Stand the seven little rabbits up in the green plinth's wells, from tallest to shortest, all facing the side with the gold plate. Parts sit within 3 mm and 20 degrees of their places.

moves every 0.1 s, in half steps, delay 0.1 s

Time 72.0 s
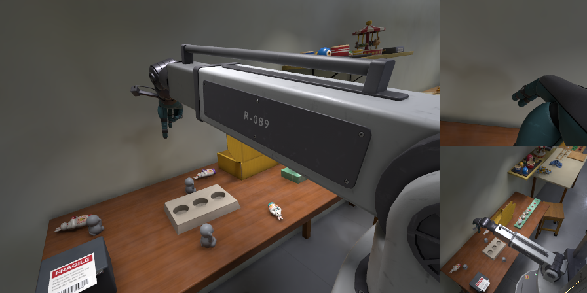C519 R441544437485598510488488599086t515497622i524598621m507598623r491532578l482532570e471502386

R394550445499490475500
R394548445499490475500
R394550443499490477500
R395552440499490477500
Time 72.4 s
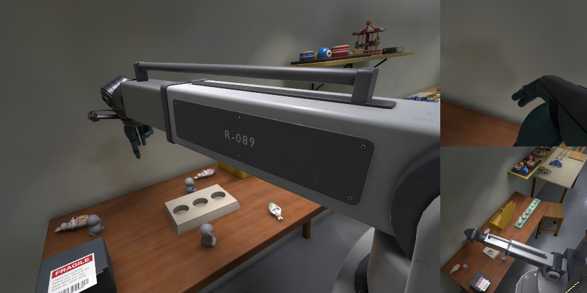C519 R419555425503599510479491597086t515497622i524598621m507598623r491532578l482532570e446509377

R397554440501490474500
R400554438501490474500
R402558437502490473500
R405562439504490473500
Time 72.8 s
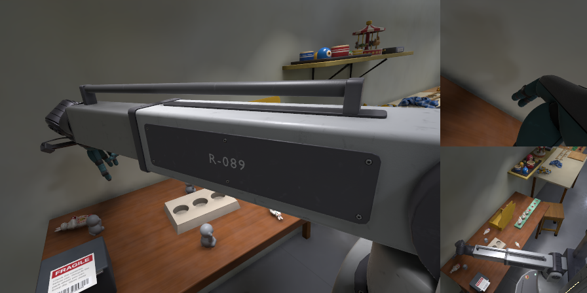C519 R398566412521597512471495596086t515497622i524598621m507598623r491532578l482532570e420518367

R413564444504492473500
R432564454503492475500
R449558464504492477500
R470546478502494482500
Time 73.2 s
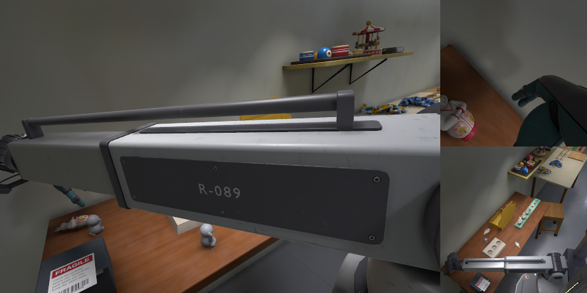C519 R380579399540590517464498593086t515497622i524598621m507598623r491532578l482532570e397531356

R484532487502496488500
R495514498
hold
R501500502
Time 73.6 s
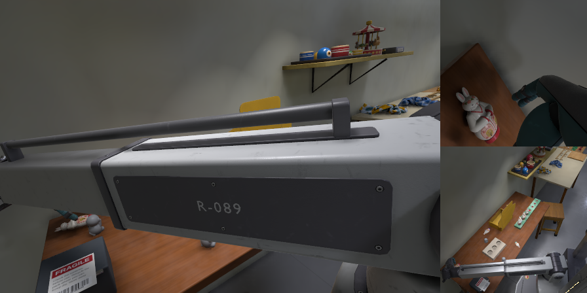C519 R376586396548585521461500592086t515497622i524598621m507598623r491532578l482532570e389539352

hold
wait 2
R503500503
hold
R503500503
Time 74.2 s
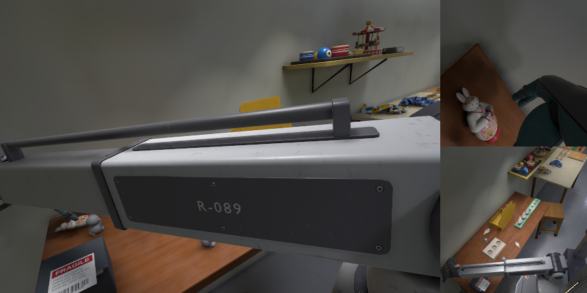C519 R376586396547586520461500592086t515497622i524598621m507598623r491532578l482532570e390539353

hold
hold
Rm500501500
R498506501t500503500i499496501m500497500
R497514499t500507500i499493502m500494500
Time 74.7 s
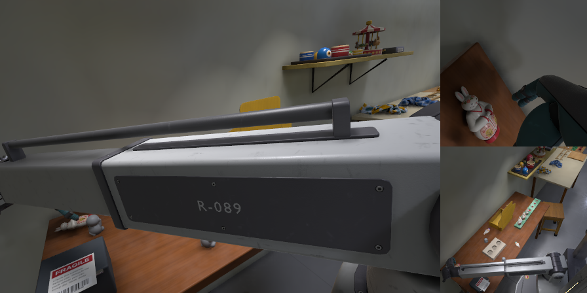C519 R376587396547586520461500592086t515497622i524598621m507598623r491532578l482532570e390539353

R497526499t500510500i500490502m500490500
R496536500t500511500i500489502m500489500
R496538501t500510500i500489501m500489500
R498536501t500508500i500489500m500489500
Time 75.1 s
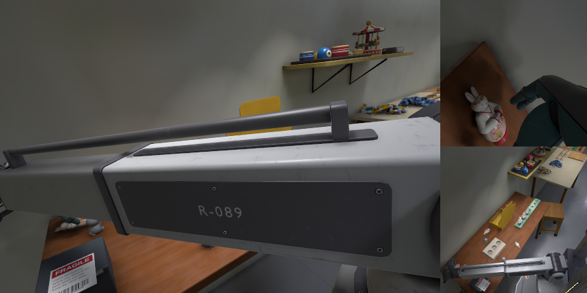C519 R376592396547586520461500592068t515506622i524589623m507589623r491532578l482532570e389543352

R501526502t500506500i500492500m500489500
R501514502500500500500t500505500i500493500m500489500
Rt500506500i500492500m500489500
Rt499507500i500492500m500494500
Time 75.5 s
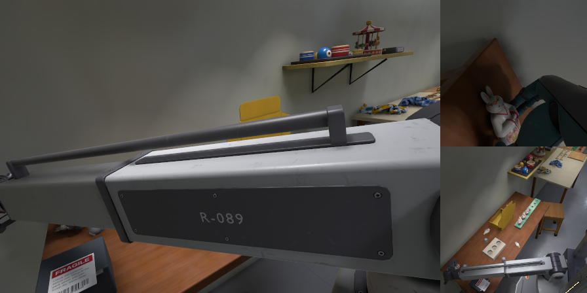C519 R375598396548586520461500592046t516515622i524577623m507576623r491532578l482532570e388548353

Rt499508500i500492500m500495500
Rt500503499i500495499m499496498r500499499
Rt502510497i499493498m499493497r500499496l501499497
Rt503517495i499491498m499491496l502499496
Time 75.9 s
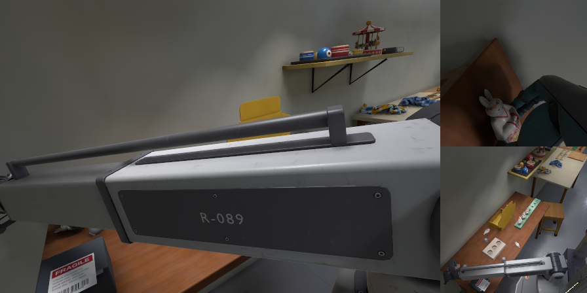C519 R375598396548586520461500592039t514516623i524571624m507570624r491531578l482532570e388548352

Ri499493499r500499496
Rt502520495i499491499m500490497r500499496l502500496
Rr500499496l501499496
R503488501r500499496
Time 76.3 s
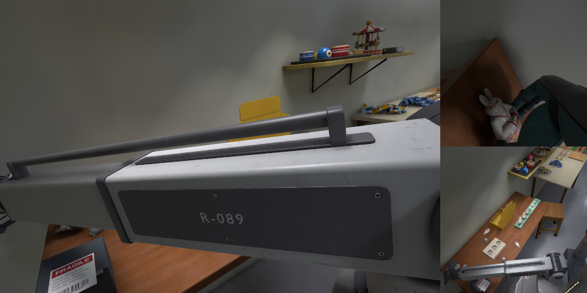C519 R375598396548586520461500592036t515517622i523569623m506569622r491530574l483531565e389548352

R507474506498502501500r500499496l501499496
R525464525494510507500r500499496
R546462546489516511500
R571464567487520511500r500499496l500500498
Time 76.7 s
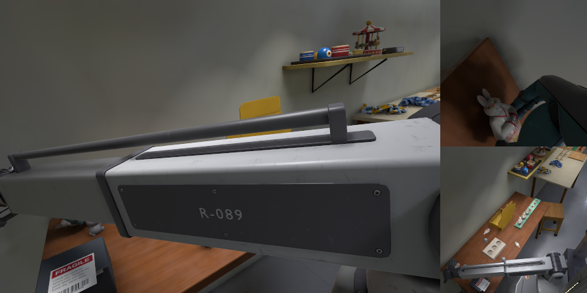C519 R377593398547587517464501593036t516517622i523568623m507568622r491529570l484530560e390544355

R586464576488522513500
R598466580488522513500m499491498r500500496
R602468580489520511500r500500496l500501499
R606470579489518511500
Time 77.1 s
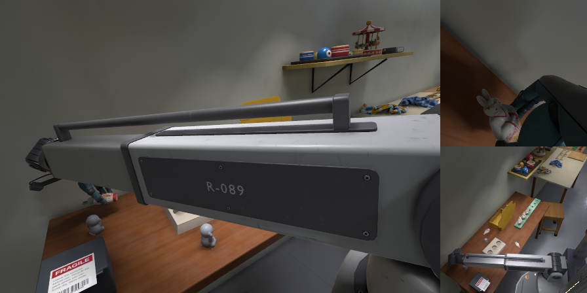C519 R394586412539592502478507597036t516517622i523568623m507568623r492528567l483530558e406534372

R605474575491518510500
R607474574490518508500
R608476573490518508500
R608476572493518509500
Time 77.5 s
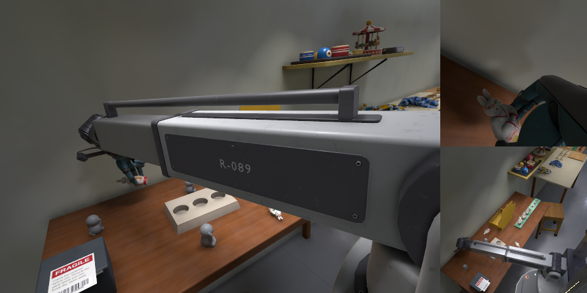C519 R417581428532594490491513599036t516517622i523568623m506568623r492528565l483531556e426527390

R608476572493518509500
R610476571493518509500
R611476568493516509500
R610474566494516511500
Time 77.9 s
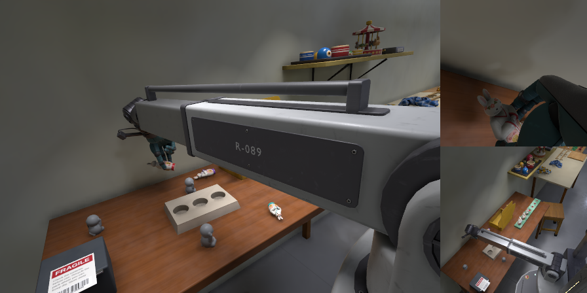C519 R440576443523595480503519598036t516517622i523568623m506568623r492528565l483531556e448521407

R611474568495518510500
R610476566495518509500
R612476566495516509500
R611474564495516510500
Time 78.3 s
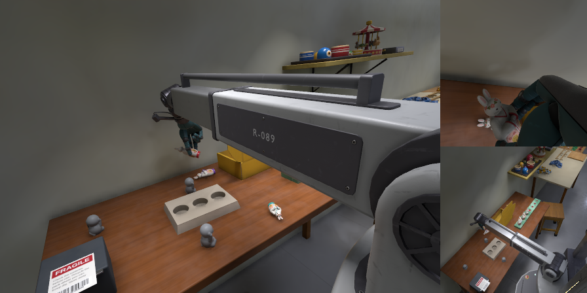C519 R463571457512596474514525596036t516517622i523568623m506568623r492528565l483531556e470516422

R611474564496516512500t500520495r500501498
R611474564496516512500
R611474564497516510500
R612478561498516512500
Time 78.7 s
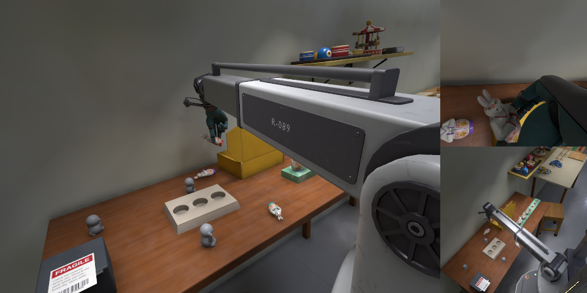C519 R487565471500595469523530593036t515517622i523568623m506568623r492529565l483531556e493510437

R614482560498516512500
R614488560499516513500
R614492560501516513500
R617494557501516514500
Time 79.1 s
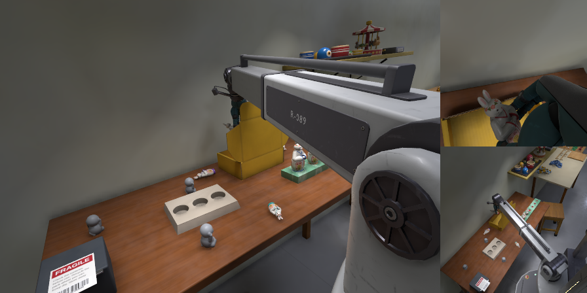C519 R511562485487594468530534589036t514517622i523568623m506568623r492529564l483531556e518507450

R617494553503516514500t503519496m500490497
R622498547506516515500
R623502540508518516500
R625510528514520518500
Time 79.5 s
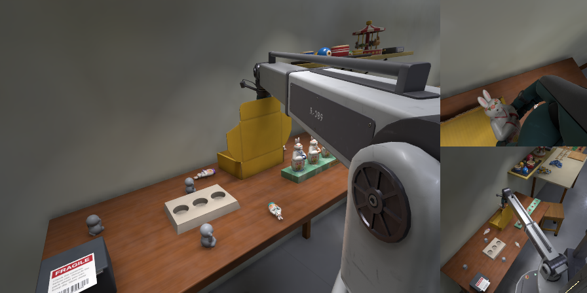C519 R537561497473592472537537585036t515517622i523568623m507568623r492529564l483531556e544506460

R626518515520520518500
R626524498524522518500
R625528483526524518500
R622532471529526519500
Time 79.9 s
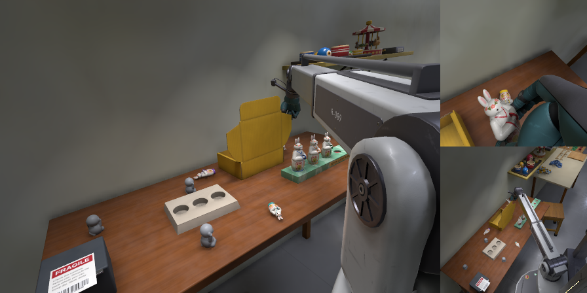C519 R564564501457590489545532584036t515517622i523568623m507568623r492529564l483531556e572513456

R618532462531526518500
R617534452533528517500
R614534445535530518500
R609536438537532518500
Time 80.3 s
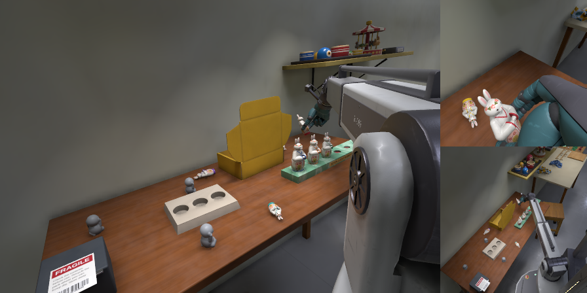C519 R590572495445582518557521580036t515517622i523568623m507568623r492529564l483531556e596526437

R599538435537534518500
R578538437537534518500
R557538443534534515500
R532534455526530511500
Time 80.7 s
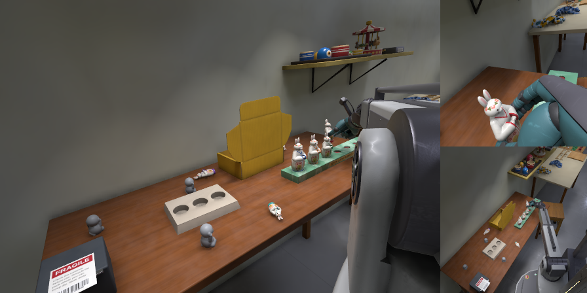C519 R611579483443564552573509568036t515517622i523568623m507568623r492529564l483531556e610543413

R512526470519524510500
R499514486510514505500
R497504497503504501500
hold
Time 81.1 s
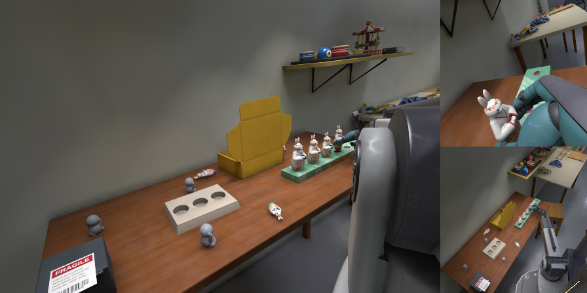C519 R616584476450551570583505555036t515517622i523568623m507568623r492529564l483531556e608554402

R498498501
hold
hold
R495496498
R493496498
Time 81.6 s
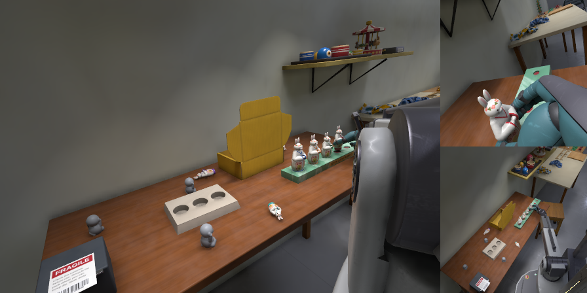C519 R616585476450551570583505555036t515517622i523568623m507568623r492529564l483531556e608554403

hold
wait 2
R497500499
R497504499501502502500
R499508498499504503500
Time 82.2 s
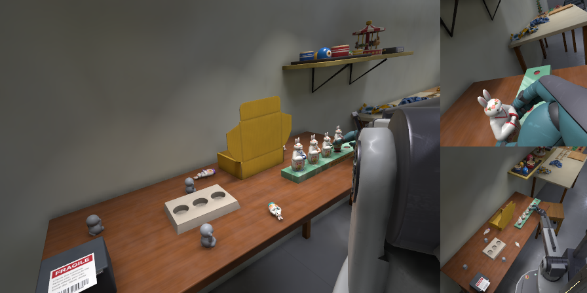C519 R616585476450551570583505555036t515517622i523568623m507568623r492529564l483531556e607554402

R500510500499504503500
R500510500
R498510501t503520495
R497508499
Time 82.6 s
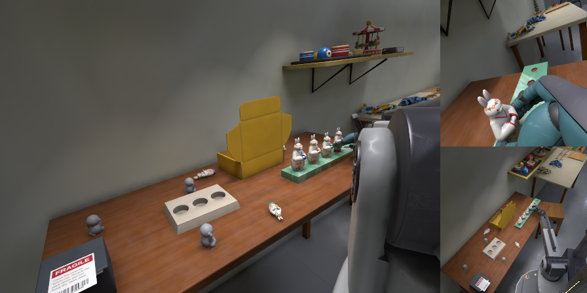C519 R616587476451550571584507553036t515517622i523568623m507568623r492529564l483531556e607556402

R497508499
R497508499
R498506501
R498502501
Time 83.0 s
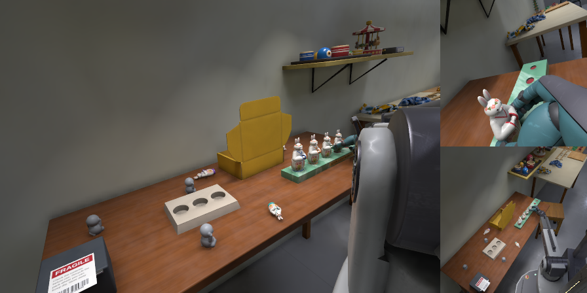C519 R616589476451550571584507553036t515517622i523568623m507568623r492529564l483531556e607558402

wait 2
Rt502514497i500495499m499493498
Rt500504500i500498500m500498500r500500499
Rt500499500i500501500m500501500r499500500l500500499
Rr499500500l499500500
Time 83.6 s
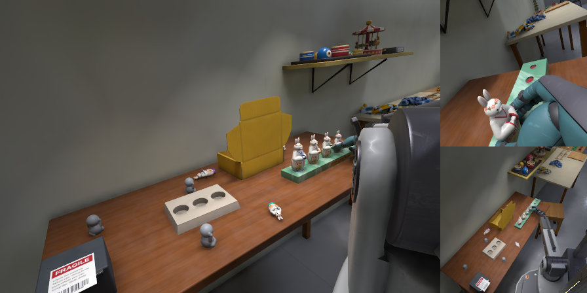C519 R616589476451550571584507553038t515515622i523568623m507568624r492529564l483531556e607558403

Ri500501500m500501500r500500499l500500501
Rt500499500i500501500m500501500r501500500l500500501
Rt500497500i500504500m500504500l501500500
Rt500494499i500510499m500510499r500500503l501499504
Rt500493499i500513499m500513499r500499506l500500508
